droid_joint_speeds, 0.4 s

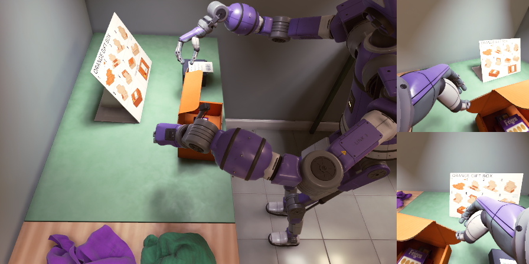R joints 71 36 -31 76 66 -66 30, 643 -187 1029, -1 58 -82, 100 -3 -4, 20, tips 15 29 124, 21 64 126, 3 64 125, -13 65 122. L joints 90 45 -67 69 93 -49 25, 652 193 1030, -5 -57 -82, -100 3 4, 25, tips 15 -27 124, 21 -67 126, 4 -66 126, -12 -68 122. Torso joints 478. Base. Camera 565 798 1773, 0 -64 -77, -100 -8 6

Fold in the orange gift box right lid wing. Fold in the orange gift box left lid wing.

[-0.15, -0.06, -0.04, 0.09, -0.14, 0.17, 0.06, 0.89, 0.000, 0.013, 0.000, 0.000, -0.016, 0.000, 0.001, -0.012, 0.002, 0.000, -0.013, 0.000, -0.14, -0.01, -0.05, 0.18, -0.20, 0.24, 0.20, 0.85, 0.000, -0.013, 0.000, 0.000, 0.014, 0.000, 0.000, 0.013, 0.000, 0.000, 0.016, 0.002, 0.000, 0.000, 0.000, 0.000]
